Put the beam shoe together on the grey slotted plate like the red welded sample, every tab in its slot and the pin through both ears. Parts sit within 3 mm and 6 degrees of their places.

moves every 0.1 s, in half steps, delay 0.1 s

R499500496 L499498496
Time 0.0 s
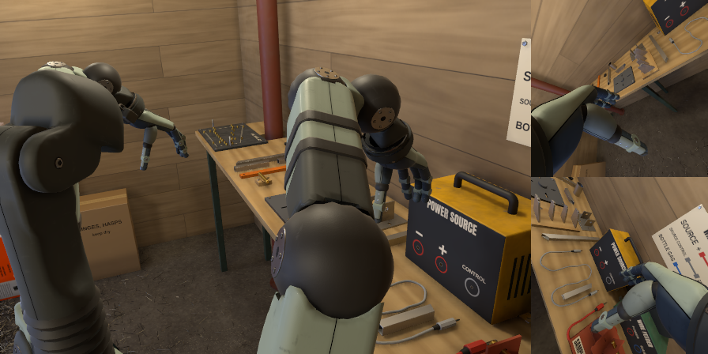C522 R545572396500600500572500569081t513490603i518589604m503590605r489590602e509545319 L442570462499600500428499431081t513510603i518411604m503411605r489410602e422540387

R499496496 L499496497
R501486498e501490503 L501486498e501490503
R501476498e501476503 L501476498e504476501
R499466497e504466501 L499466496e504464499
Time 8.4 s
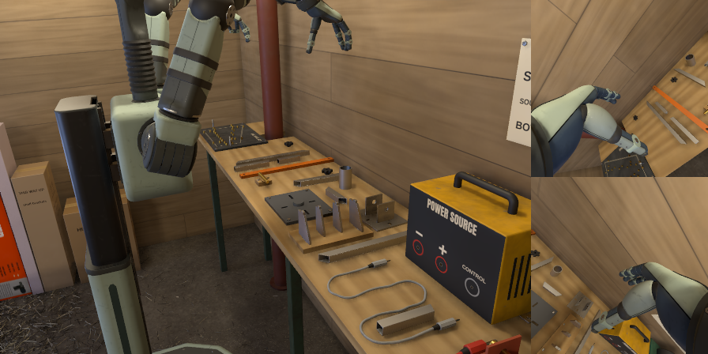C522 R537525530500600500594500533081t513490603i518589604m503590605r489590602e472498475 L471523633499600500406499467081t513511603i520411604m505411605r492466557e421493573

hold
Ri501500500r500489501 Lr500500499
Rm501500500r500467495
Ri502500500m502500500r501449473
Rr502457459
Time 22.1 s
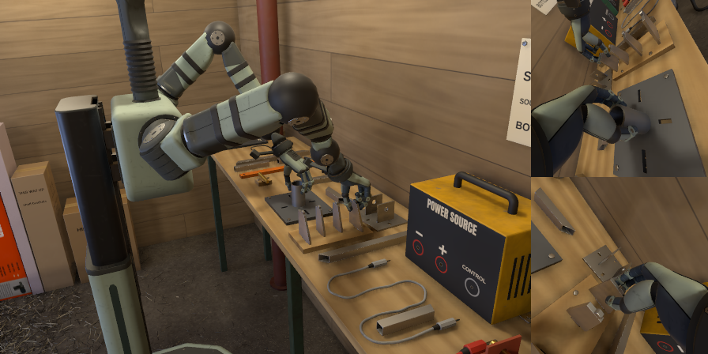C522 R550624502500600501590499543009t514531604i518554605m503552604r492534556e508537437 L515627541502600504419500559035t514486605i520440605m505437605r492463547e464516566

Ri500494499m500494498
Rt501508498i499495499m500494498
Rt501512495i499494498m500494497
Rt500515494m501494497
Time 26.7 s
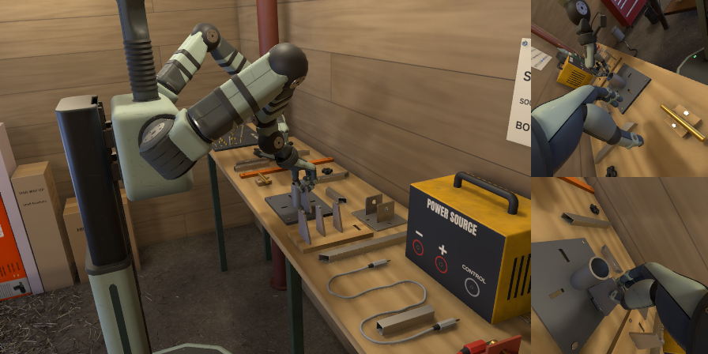C522 R520623531506600501585495553001t514537603i518552605m504549603r492534556e507527472 L503611591500600500475500597066t513500605i520421605m505421606r492466555e450517601

R497508497
R497508497501500498500
R497510497
R496510499501500498500
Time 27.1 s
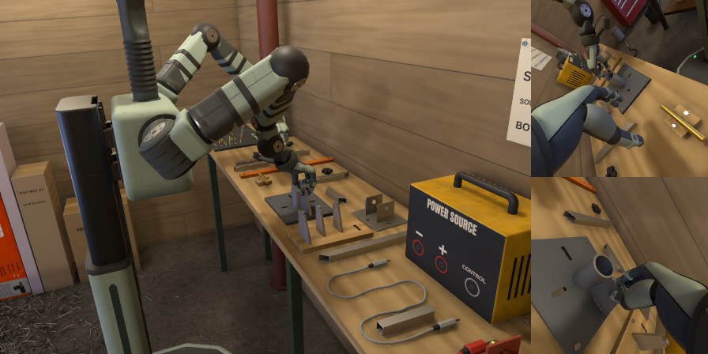C522 R519625531507600501584493553000t515538603i518552605m504549603r492534556e508529474 L503611591500600500475500597066t513500605i520421605m505421606r492466555e450517601

hold
R497498497
hold
hold
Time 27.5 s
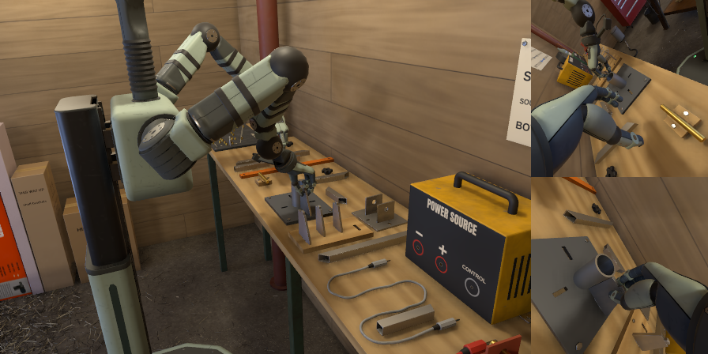C522 R519625531508600501584493553000t515538603i518552605m504549603r492534556e508529474 L503611591500600500475500597066t513500605i520421605m505421606r492466555e450517601

R499498497
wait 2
R499500497t499508496i500496499m500496498
Rt500501500i500499500m500499500
Rt500499500i500501500m500501500
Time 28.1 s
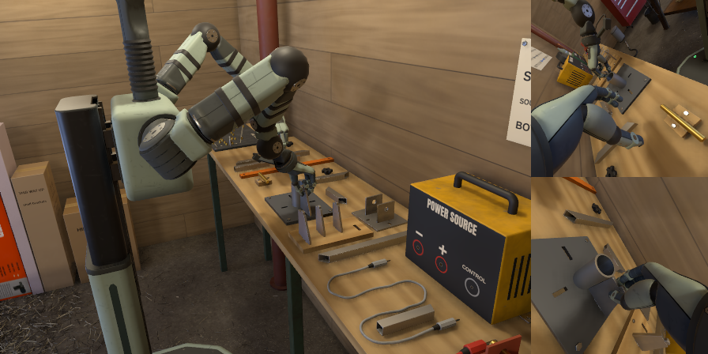C522 R519625531508600501584493553001t515537603i518552605m504549603r492534556e508529474 L503611591500600500475500597066t513500605i520421605m505421606r492466555e450517601

R499496497
R499484497t499500500i500501500m500501500
R499470497t500499500i500501500m500501500
R499452496t500496500i500504500m500504500
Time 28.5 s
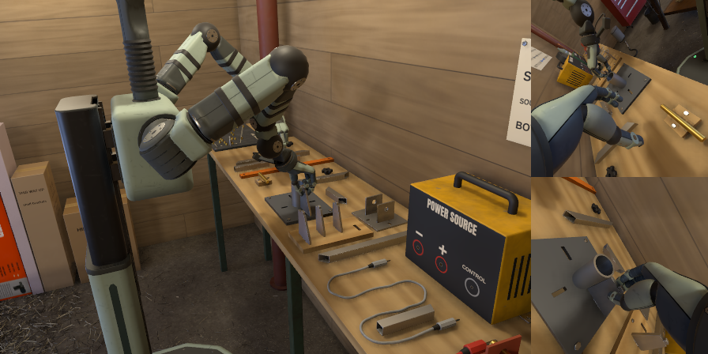C522 R519623531508600501584493553005t515535603i518554605m504551604r492534556e506526473 L503611591500600500475500597066t513500605i520421605m505421606r492466555e450517601

R504440489500502500500t499486500i500508500m500509501
R519454462501504503500t498486501i501508500m501509501
R537476434500506506500i501504500
R549492417500508506500t499495501m501502501e503518396
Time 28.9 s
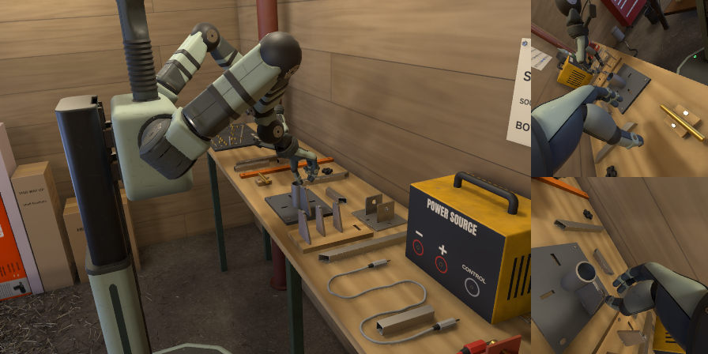C522 R521613527507600501585493552022t514525604i518561605m504558604r492534556e504521465 L502611591500600500475500597066t513500605i520421605m505421606r492466555e450517601

R550500413498510506500t500497500i501498500e502528399
R547502417498510506500t500498500
R545504422499508504500m500499500
R532506441499506504500
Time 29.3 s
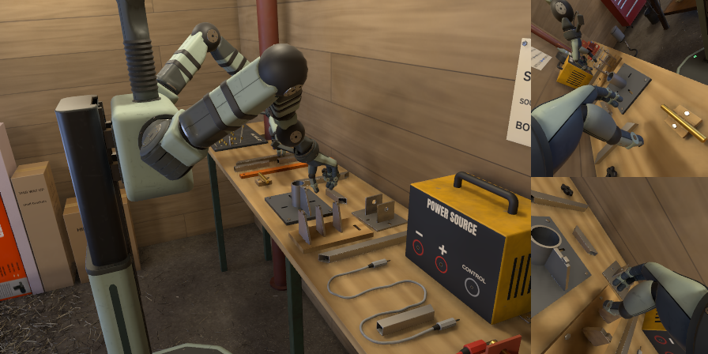C522 R534613507502600500589498545029t513519604i520560605m505560605r492534556e503527437 L503611591500600500475500597066t513500605i520421605m505421606r492466555e450517601

R522508459
R511506479499502502500
hold
hold
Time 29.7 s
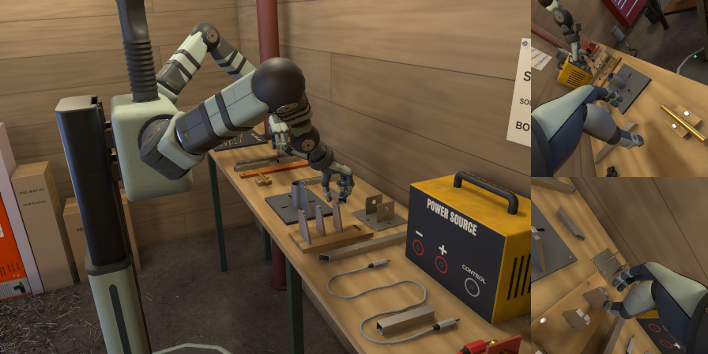C522 R538615499499600500590501544028t513519604i520560605m505560605r492534556e502530432 L503611591500600500475500597066t513500605i520421605m505421606r492466555e450517601

hold
hold
hold
R498512499501502498500
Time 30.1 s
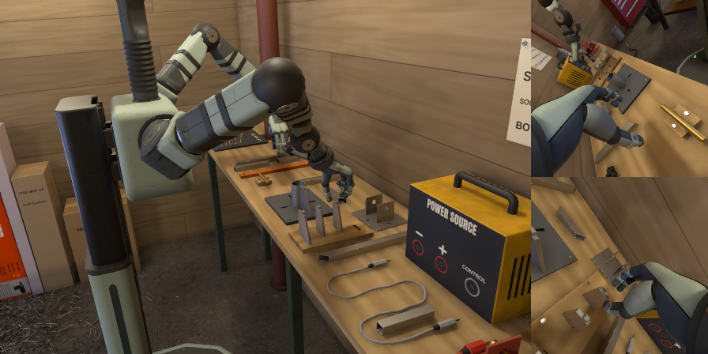C522 R538615500499600500590501543028t513519604i520560605m505560605r492534556e502530432 L503611591500600500475500597066t513500605i520421605m505421606r492466555e450517601

R497526501
R497530501
R498528499
R498526499
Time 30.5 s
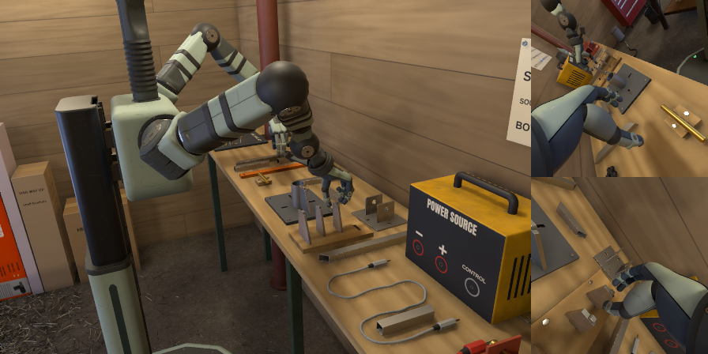C522 R538620500500600500590500543028t513519604i520560605m505560605r492534556e504533434 L503611591500600500475500597066t513500605i520421605m505421606r492466555e450517601

R498522499
R498512499
hold
hold
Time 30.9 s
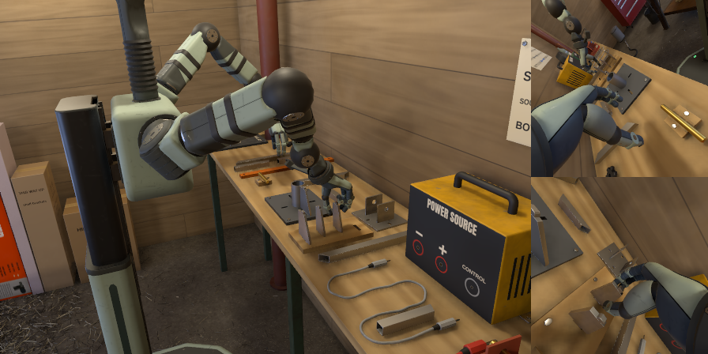C522 R538624500500600500590500543028t513519604i520560605m505560605r492534556e506534435 L503611591500600500475500597066t513500605i520421605m505421606r492466555e450517601

hold
hold
hold
hold
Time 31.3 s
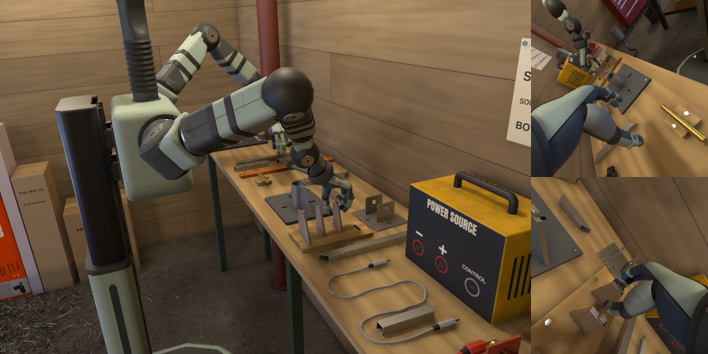C522 R538624500500600500590500543028t513519604i520560605m505560605r492534556e506534434 L503611591500600500475500597066t513500605i520421605m505421606r492466555e450517601

hold
Rt500506500i498497500m498496500
Rt500508500i499496500m498494498
Rt500509500i499495500m499494498
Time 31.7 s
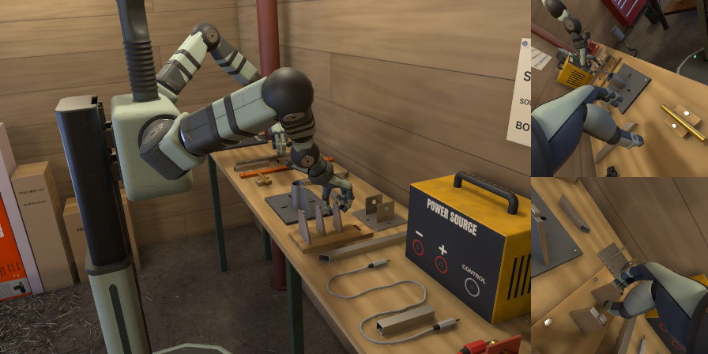C522 R538624500500600500590500543027t513520604i519559605m505559605r492534556e506534434 L503611591500600500475500597066t513500605i520421605m505421606r492466555e450517601

Rt501509499i500495499m500494498
Rt501510499i500495499m500495499
Rt502510498i500495499m500495499
Rt501508498i500495499m500495498
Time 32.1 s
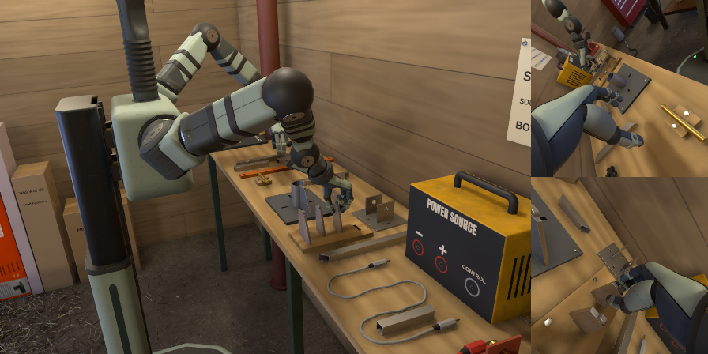C522 R538624500500600500590500543006t514533604i519552604m503550603r492534556e506534434 L503611591500600500475500597066t513500605i520421605m505421606r492466555e450517601

Rt501508498i499495499m500495498
Rt501511496m500495498
Rt501512496i499495499m500495499
Rt500514495
